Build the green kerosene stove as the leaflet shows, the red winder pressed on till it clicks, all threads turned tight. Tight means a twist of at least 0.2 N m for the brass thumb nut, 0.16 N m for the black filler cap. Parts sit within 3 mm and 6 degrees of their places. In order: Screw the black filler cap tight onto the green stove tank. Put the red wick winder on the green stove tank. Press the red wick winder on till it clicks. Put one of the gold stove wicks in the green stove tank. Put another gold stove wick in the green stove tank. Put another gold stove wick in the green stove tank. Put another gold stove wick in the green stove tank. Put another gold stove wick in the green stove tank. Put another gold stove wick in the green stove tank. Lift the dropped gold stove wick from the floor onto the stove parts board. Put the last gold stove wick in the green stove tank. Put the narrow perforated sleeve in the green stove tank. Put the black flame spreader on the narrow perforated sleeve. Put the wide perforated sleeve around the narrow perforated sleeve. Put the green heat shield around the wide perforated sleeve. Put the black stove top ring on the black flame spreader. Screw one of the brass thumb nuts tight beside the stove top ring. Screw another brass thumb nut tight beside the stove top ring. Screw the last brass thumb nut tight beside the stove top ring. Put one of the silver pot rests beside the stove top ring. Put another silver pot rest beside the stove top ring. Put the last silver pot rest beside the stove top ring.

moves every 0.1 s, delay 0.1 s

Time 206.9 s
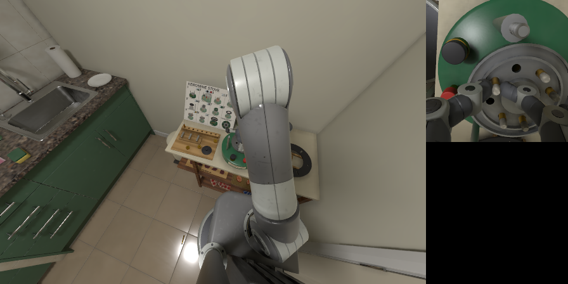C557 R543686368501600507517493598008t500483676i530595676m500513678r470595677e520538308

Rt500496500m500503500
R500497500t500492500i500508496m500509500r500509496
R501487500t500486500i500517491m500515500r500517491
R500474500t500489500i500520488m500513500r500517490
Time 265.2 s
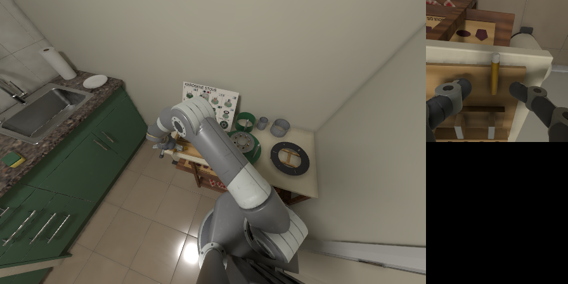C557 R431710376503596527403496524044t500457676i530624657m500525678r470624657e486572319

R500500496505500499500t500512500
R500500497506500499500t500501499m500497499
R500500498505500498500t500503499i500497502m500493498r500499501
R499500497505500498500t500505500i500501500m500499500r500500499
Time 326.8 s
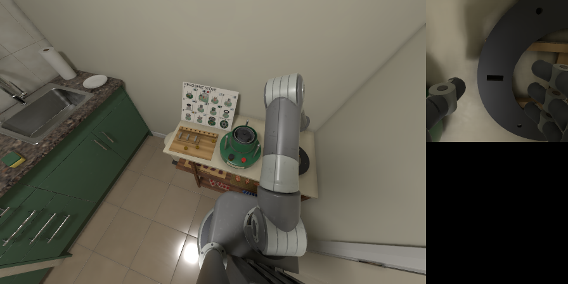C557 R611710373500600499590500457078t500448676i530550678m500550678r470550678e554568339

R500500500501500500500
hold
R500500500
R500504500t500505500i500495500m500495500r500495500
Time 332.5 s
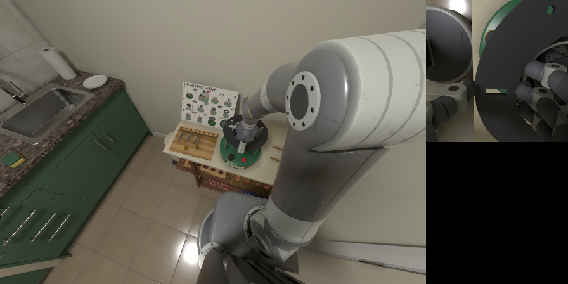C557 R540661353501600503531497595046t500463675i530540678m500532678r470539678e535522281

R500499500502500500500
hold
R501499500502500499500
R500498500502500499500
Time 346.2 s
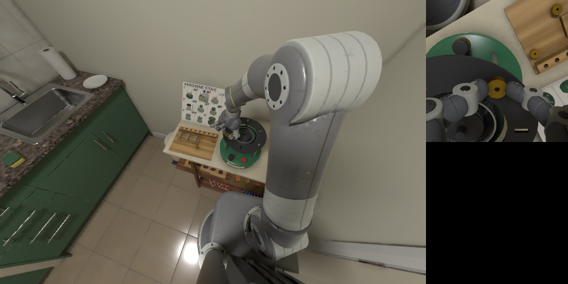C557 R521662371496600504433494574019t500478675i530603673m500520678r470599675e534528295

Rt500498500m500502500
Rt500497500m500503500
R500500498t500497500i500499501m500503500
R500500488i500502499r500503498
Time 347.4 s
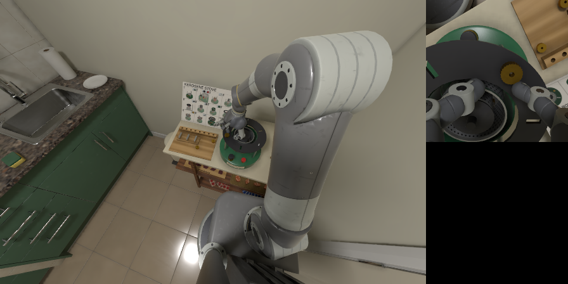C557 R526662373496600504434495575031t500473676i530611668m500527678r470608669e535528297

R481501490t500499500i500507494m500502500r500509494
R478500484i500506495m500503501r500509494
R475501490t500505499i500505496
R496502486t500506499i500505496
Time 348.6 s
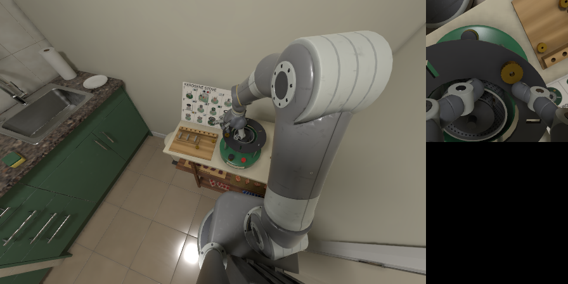C557 R526662373496600504434495575032t500472676i530621660m500527678r470622659e534528297

R480500490i500502498m500501501r500502498
R479499484t500503499m500502501
R476499491t500505498i500503497
R496501487t500506498
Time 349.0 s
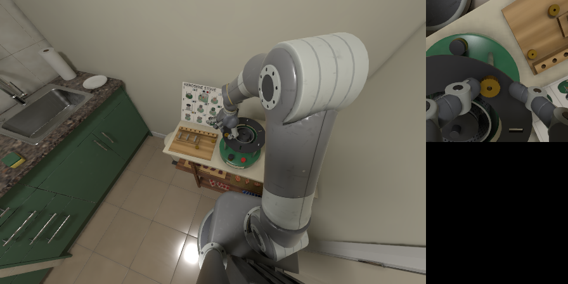C557 R517662373497600504433495574035t500467677i530621660m500526678r470624658e530528297

R522501479t500506498
R529500489t500503500i500504496
R520500508t500500501
R519501515i500505496
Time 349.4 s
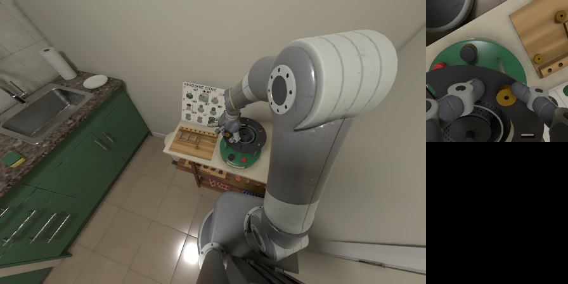C557 R521662367496600504433495574035t500472675i530621660m500531679r470624657e533526293

R521501510t500499500i500503497m500492498
R504500514i500503497m500491498
R480499522i500501499m500492498
R473500511m500498500
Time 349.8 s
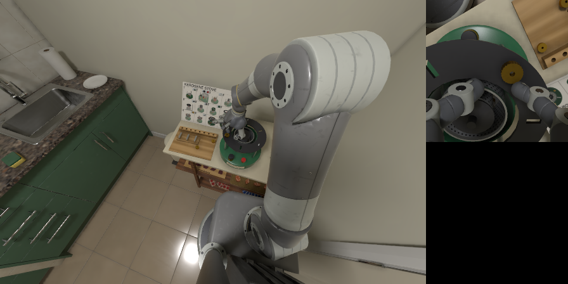C557 R526662373496600504433495574032t500472676i530624658m500527678r470624657e534528297

R480501491m500502500
R479500484
R475500489t500505499
R495501486t500506499
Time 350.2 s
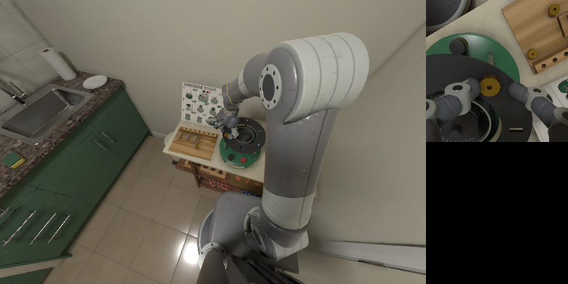C557 R517662373497600503433495574035t500467676i530625657m500526678r470624657e531529297

R522501479t500507499
R529499490t500503500
R520499508t500499500
R519502514t500499500
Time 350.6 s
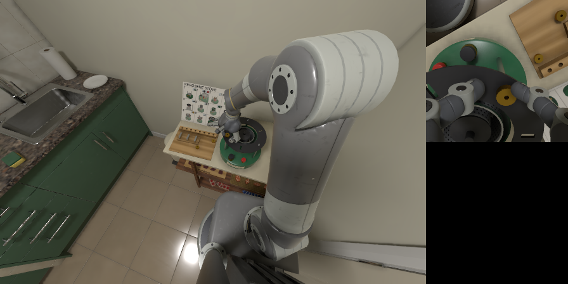C557 R521662367496600504433495574035t500473676i530625657m500531679r470624657e534526293

R521502510m500493499
R503500514m500493499
R480500522m500492499
R473501510m500499500
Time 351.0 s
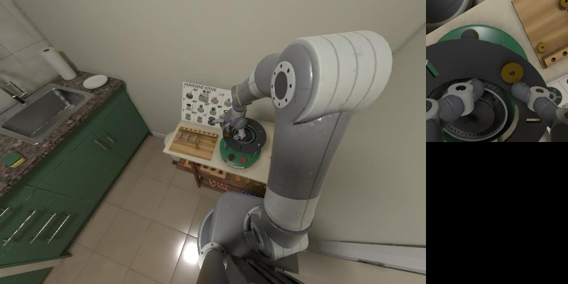C557 R526662373496600504434495575032t500472676i530625657m500527678r470624657e535528297

R480501490
R478499484m500502501
R476500491
R496502487t500505499m500501500
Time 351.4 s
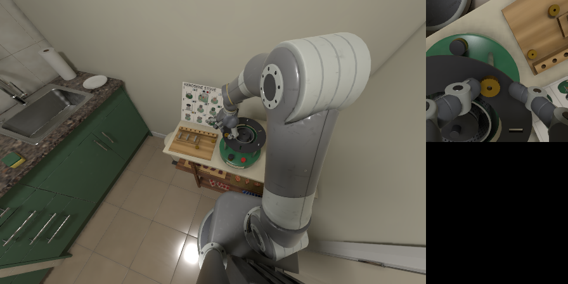C557 R516661372497600504433495574035t500468676i530625657m500526678r470624657e531528296

R522501479t500506499
R529499490t500503500
R521499508t500501500e502501505
R519502514t500499500
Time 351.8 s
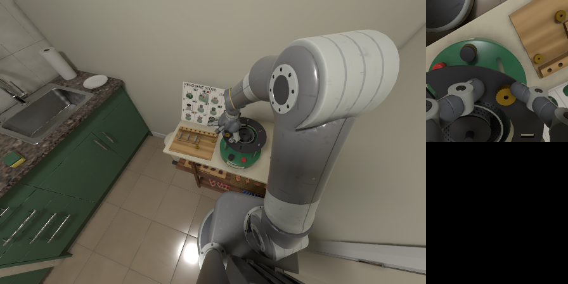C557 R521662367496600504433495574035t500472676i530625657m500530679r470624657e534526293

R520502509m500494499
R504500514m500493499
R481500523m500493499
R473501511m500498500
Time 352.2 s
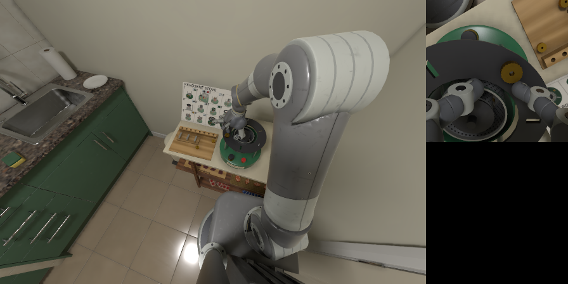C557 R526662373496600504434495575032t500471676i530625657m500527678r470624657e534528296

R479501490m500501500
R479499484
R476500490t500505499
R496502486t500506499
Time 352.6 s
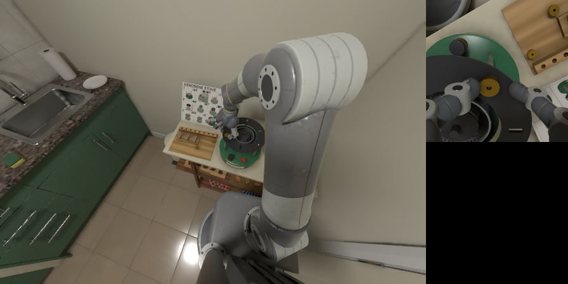C557 R517662373497600503433495574035t500467676i530625657m500526678r470624657e530529297

R522502478t500506499
R529499490t500503500
R520499509t500500501
R519501515t500499500
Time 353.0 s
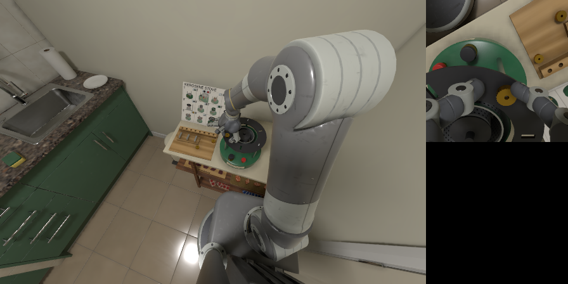C557 R521662367496600504433495574034t500472676i530625657m500530679r470624657e533526293

R521502509m500495499
R504500514m500494499
R480500522m500494499
R473501511m500498500
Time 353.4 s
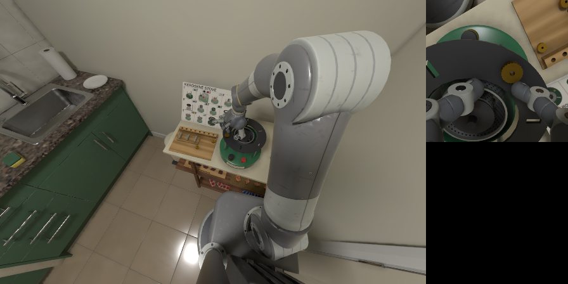C557 R526662373496600504433495574032t500471676i530625657m500527678r470624657e534528297

R480501490m500501500
R478499484
R476500492t500505499
R496503499499500499500
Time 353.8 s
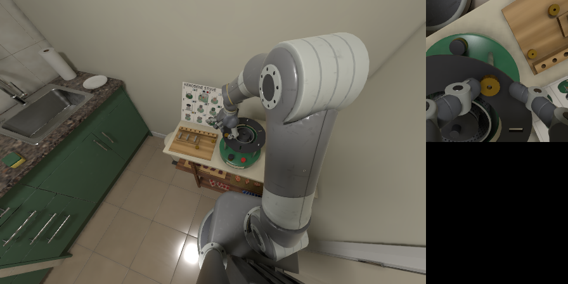C557 R517662373497600503433495574035t500467676i530625657m500526678r470624657e531529297

R520504500t500506499
R523502500499500500500
R511501501t500504500
Rt500501500
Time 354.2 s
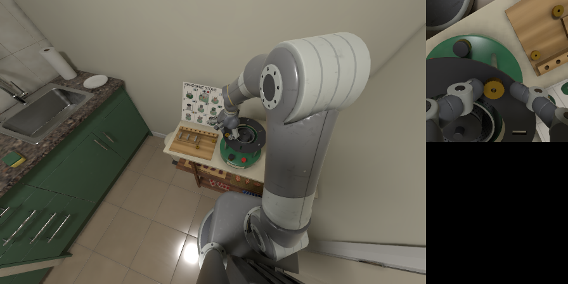C557 R520662372498600502433497575031t500472676i530625657m500526678r470624657e532529297

Rt500499500
R501500497501500500500
R500500487t500499500
R499499480502500501500t500499500
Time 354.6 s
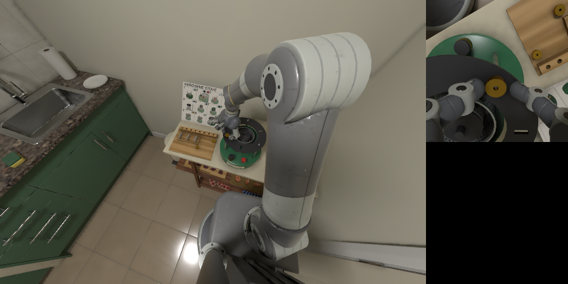C557 R521663370498600502433497575031t500472676i530625657m500526678r470624657e533528295

R504499492
R512500509m500498500
R520501514m500496500
R522501510m500494499
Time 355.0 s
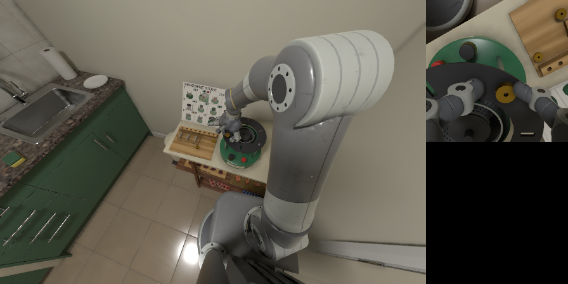C557 R522662369497600504433495574036t500471676i530625657m500531679r470624657e534527294

R503499515m500493499e495506511
R481499523m500492498e486510516
R474501510m500498499
R480501490m500501500
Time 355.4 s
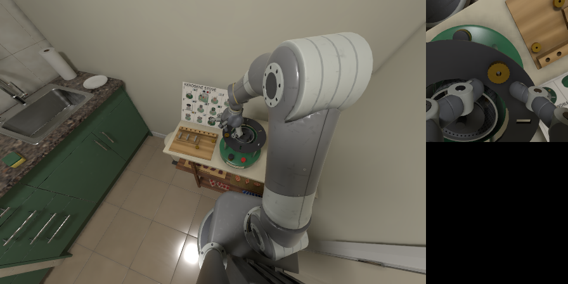C557 R523662376497600504433495574031t500471676i530625657m500525678r470624657e532529298

R478500484
R476501491t500506499
R496501487t500507499
R522501479t500507499
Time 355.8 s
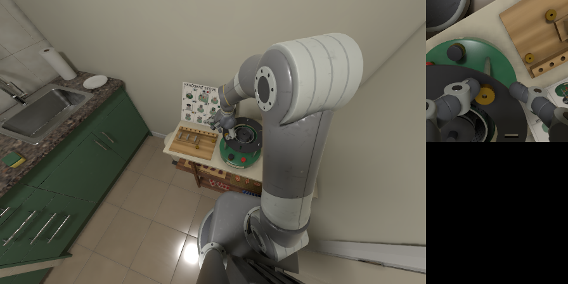C557 R515662372497600504433496574035t500467676i530625657m500526678r470624657e530528296

R529499490t500503499
R520499508t500499500
R519502514t500499500
R521502510
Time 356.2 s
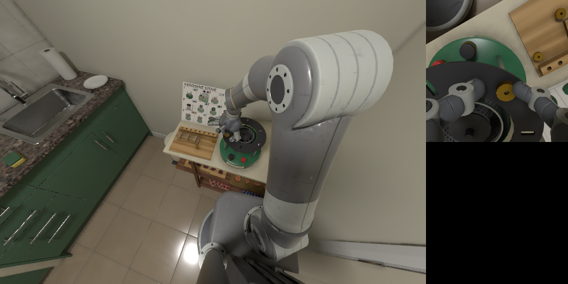C557 R522662369497600504433495574034t500473675i530625657m500530678r470624657e534527294

R504500515m500495499
R480500523m500494499
R473501510m500498500
R480501490
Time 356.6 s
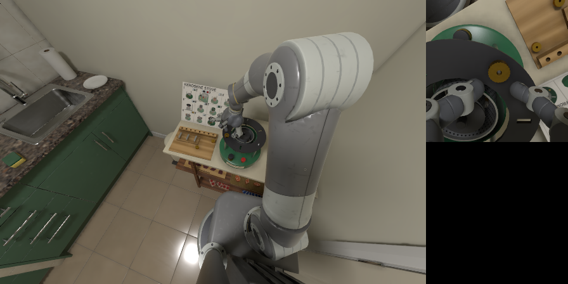C557 R523662376497600504433495574031t500472675i530625657m500526678r470624657e532529299

R478500484t500503500m500501500
R476501491t500505499m500501500
R496502486t500506499
R522501478t500507499
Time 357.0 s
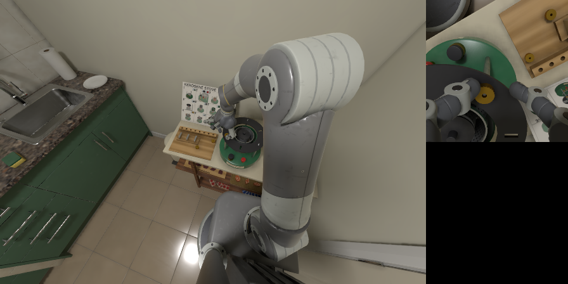C557 R514662372497600504433496574036t500467676i530625657m500526678r470624657e530528296

R529499490t500503500
R521499509t500501500
R518502515t500499500
R520503510m500496500
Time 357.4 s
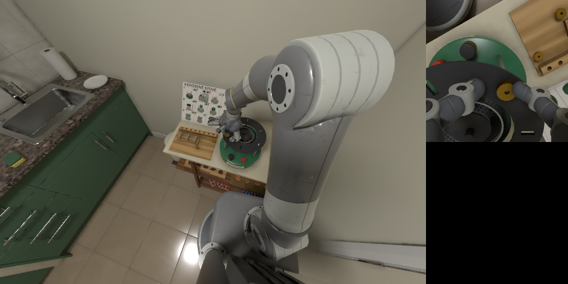C557 R523662369497600504433494574034t500473676i530625657m500529678r470624657e534527294

R503501514
R480499522m500495499
R473500510m500499500
R480500490
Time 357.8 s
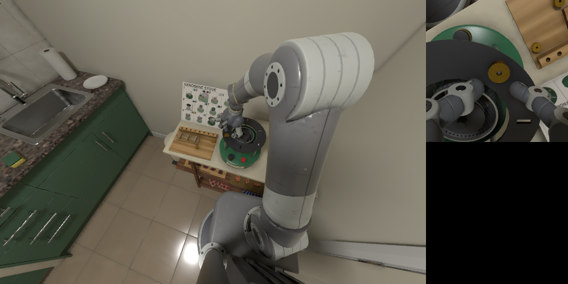C557 R523662376497600504433495574031t500472676i530625657m500526678r470624657e533529299

R478500484m500501500
R475501490t500505499
R495502486t500506499
R522502478t500506499
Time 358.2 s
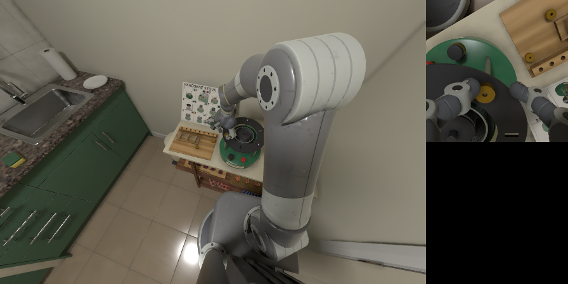C557 R515662372497600504433496574035t500467676i530625657m500526678r470624657e531528296

R529499490t500503500e507495492
R520499508t500501500
R518502514t500499500
R521503511m500497500
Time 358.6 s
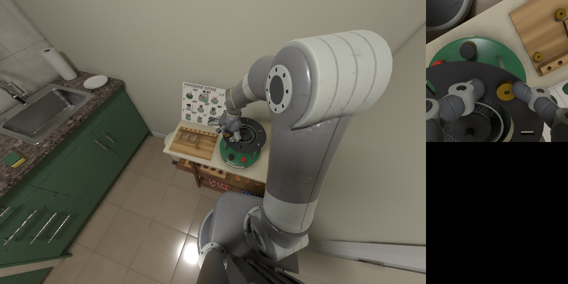C557 R522662369497600505433494574033t500473676i530625657m500529678r470624657e534527294

R504501515
R480500522m500495499
R473501510m500499500
R480500490
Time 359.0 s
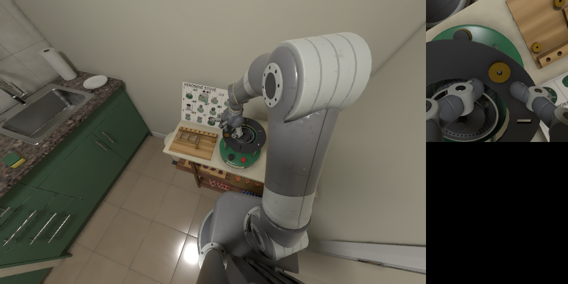C557 R523662376497600504434495575031t500471676i530625657m500526678r470624657e532529298

R478499484
R474501491t500505499
R493504498499500500500
R520504500499500499500t500506499
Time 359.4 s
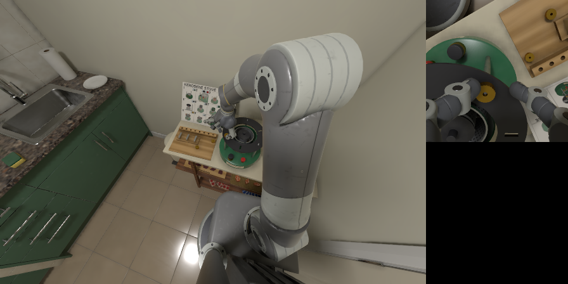C557 R515662372498600504433496574035t500467676i530625657m500526678r470624657e530529297

R524502500t500505500
R512501501500500500500
Rt500501500
Rt500498500
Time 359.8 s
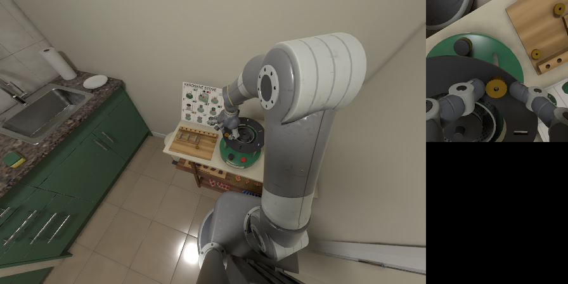C557 R520663372498600502433497575029t500473676i530625657m500526678r470624657e531529297

Rt500500501m500496500
R500499501500502500500t500501500m500495500
R499499502500504500500t500501500m500495500
R500500501500501500500t500500499m500495500
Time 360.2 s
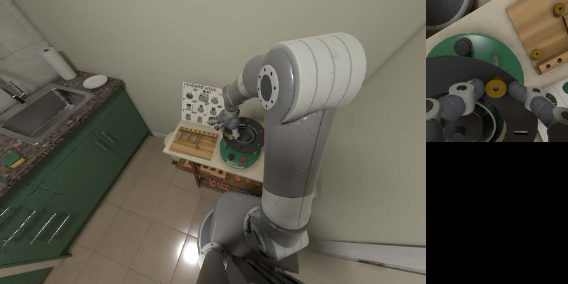C557 R520663372499600502434497575027t500473676i530625657m500523678r470624657e531529297

R501500500500497500500m500495500
Rm500495500
Rm500498499
Rt500510497i500496503m500484493r500497503
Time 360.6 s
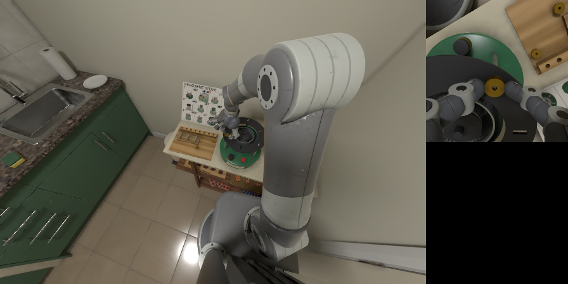C557 R521663372499600502434497575023t500473675i530625657m500519679r470624657e531529297

Rt500521493i500493506m500471485r500493506
Rt500527489i500493506m500462478r500493506
Ri500492506m500463479r500492506
Ri500492506m500462479r500492506
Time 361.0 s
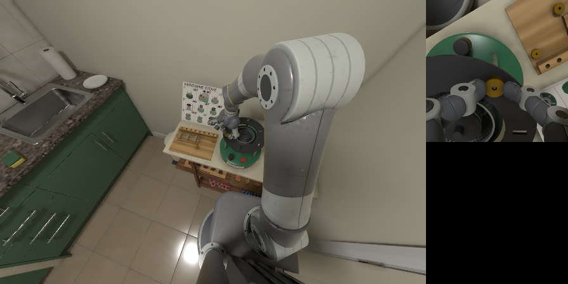C557 R521663372499600502434498575018t500476675i530619662m500517677r470619662e531529297

Ri500492506m500467483r500492506
Rt500515494i500492505r500492505
Ri500492505m500470483r500492505
Rt500516493i500493504m500469482r500494504
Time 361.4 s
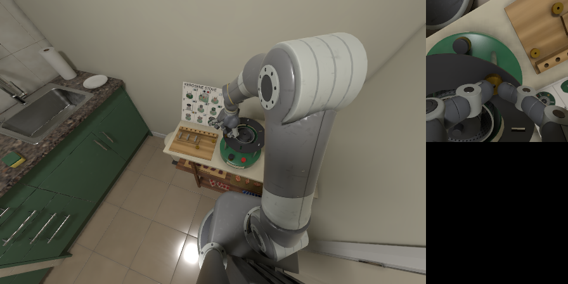C557 R521662373499600502434497575004t500484672i530609669m500511675r470610669e532528296

Ri500492504r500493504
hold
Ri500494503r500498501
Ri500495502r500498501
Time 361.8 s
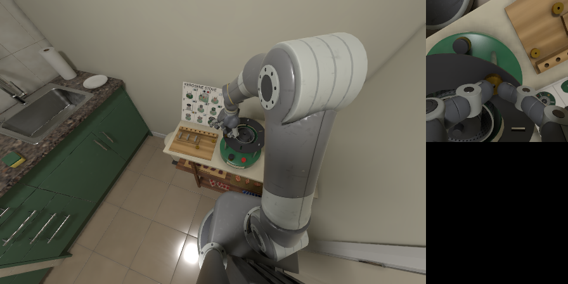C557 R521662373499600502434497575004t500483672i530600674m500511675r470601674e532528297

hold
R500504500500503501500
R500505500500522501500
R500505500500542500500r500498501
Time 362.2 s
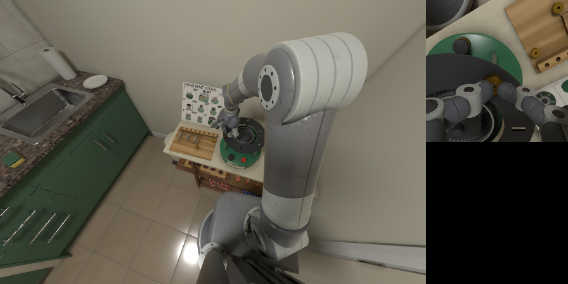C557 R521662373498600502435497576004t500483672i530595676m500510675r470600675e532528297

R500505500500551500500
R500505499500552500500
R500504499500539500500e486503499
R499504499500518500500
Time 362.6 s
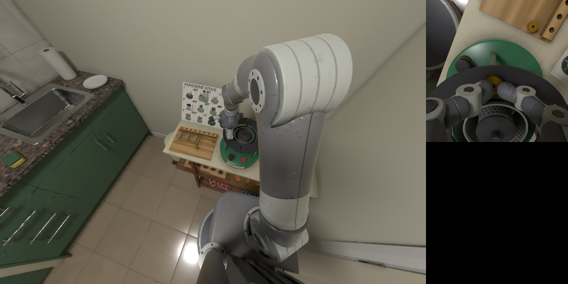C557 R521662373500600503499497600004t500483672i530595676m500510675r470598675e527529296

hold
hold
R500504498500520501500
R501504497500536500500
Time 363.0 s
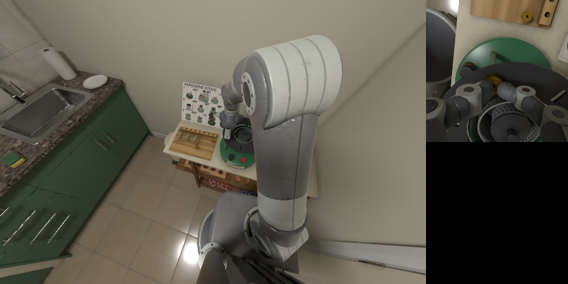C557 R521662373501600503514497599004t500483672i530595676m500510675r470598675e525529295

R500504497500526500500
R500504498500510500500
hold
R499504498
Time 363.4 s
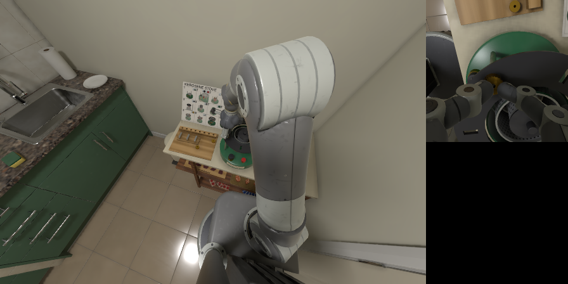C557 R522662372501600503547497588004t500483672i530595676m500510675r470598675e523529295

R499504498500504500500
R500504498500519500500
R500504497500533500500
R499504498500525500500
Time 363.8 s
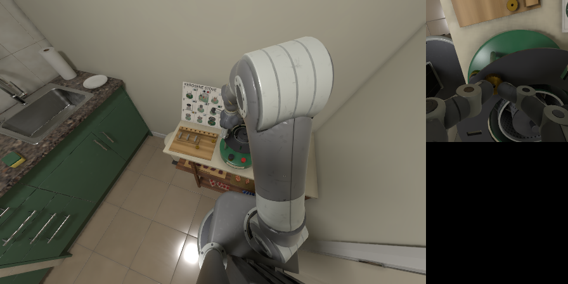C557 R522662372501600503557497582004t500483672i530595676m500510675r470598675e522530294

R499504498
hold
hold
hold
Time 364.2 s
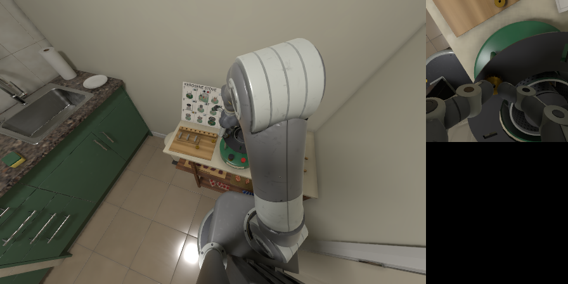C557 R522662372502600502572497569004t500483672i530595676m500511675r470598675e520530294

hold
R499503499t500515494i500502499m500472484r500501499
R500502499t500505498i500512494m500487493r500511493
Rt500492503i500522487m500508501r500521487
Rt500487504i500521487m500517503r500521486
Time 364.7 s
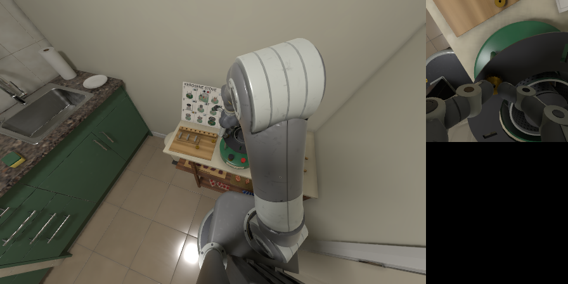C557 R522662372502600502573497569004t500483672i530602673m500511675r470604672e520530294

Rt500485504i500516489m500519503r500515489
R499503499500498500500t500483504i500511492m500512502
R497503497500479499500t500483504r500505496
R497502497501459498500t500485503r500503497
